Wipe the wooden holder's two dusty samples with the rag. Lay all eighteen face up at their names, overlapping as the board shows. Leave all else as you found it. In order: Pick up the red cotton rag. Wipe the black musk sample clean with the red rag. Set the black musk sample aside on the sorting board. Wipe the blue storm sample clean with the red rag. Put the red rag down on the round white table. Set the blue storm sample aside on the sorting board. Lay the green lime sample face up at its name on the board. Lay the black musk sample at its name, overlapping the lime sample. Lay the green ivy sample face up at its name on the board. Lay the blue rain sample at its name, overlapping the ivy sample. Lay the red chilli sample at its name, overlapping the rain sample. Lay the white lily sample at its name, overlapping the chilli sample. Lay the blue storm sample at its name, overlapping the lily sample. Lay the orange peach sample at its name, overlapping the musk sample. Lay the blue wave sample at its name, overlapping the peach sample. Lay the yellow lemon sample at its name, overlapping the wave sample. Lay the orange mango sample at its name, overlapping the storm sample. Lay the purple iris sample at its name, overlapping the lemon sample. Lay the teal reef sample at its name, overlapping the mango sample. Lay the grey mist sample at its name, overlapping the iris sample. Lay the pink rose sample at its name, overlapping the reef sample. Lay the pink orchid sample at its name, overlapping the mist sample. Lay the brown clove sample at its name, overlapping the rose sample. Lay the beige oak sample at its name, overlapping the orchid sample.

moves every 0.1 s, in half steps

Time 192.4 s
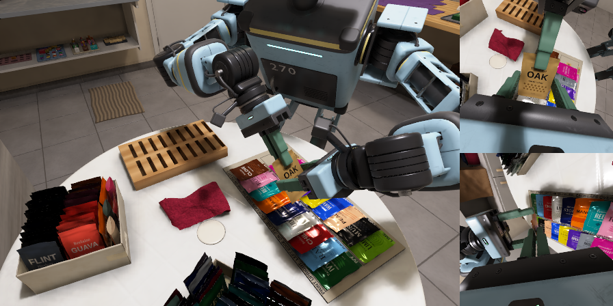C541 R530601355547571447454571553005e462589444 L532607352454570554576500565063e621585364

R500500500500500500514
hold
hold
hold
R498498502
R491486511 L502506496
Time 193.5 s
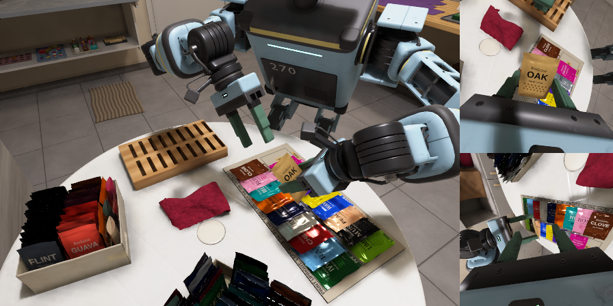C541 R513595366542578454445562556069e452583451 L534614359460580545563488576063e626584365

R397496552521486521500 L507542584491450450500
R407496546519486519500 L507542584487446453500
R428498536515488513500 L507540584485444457500e478470497
R450498527513492509500 L507540584483442459500e462470496
R471498514 L507538582480442463500e446476495
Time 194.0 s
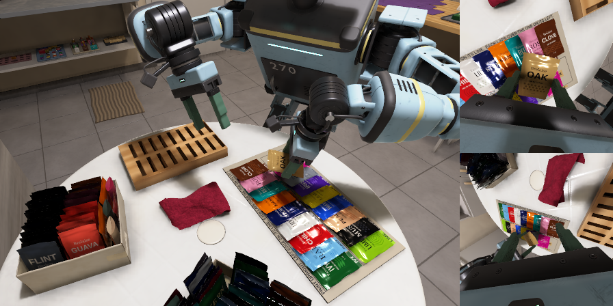C541 R491594377534590472431544557076e446577458 L536626382482597519510483598063e623577364

R486502505502498504500 L507536580478442467500e428476498
L507534578476442471500
R500498500 L507532576474444476500
L506528562477454483500
L505518544481466489500
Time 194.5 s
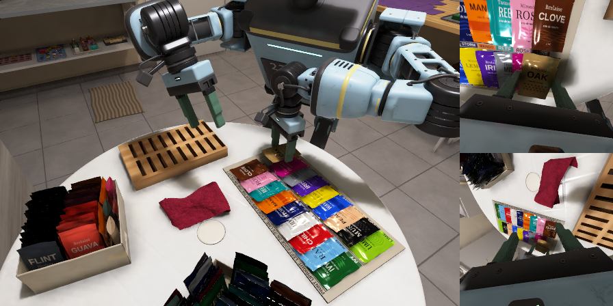C541 R489594378533590473429543557076e445577458 L537635403503600492460509591063e600573365

L504510526490480495500
L501506512496492496500
L500502504
hold
hold
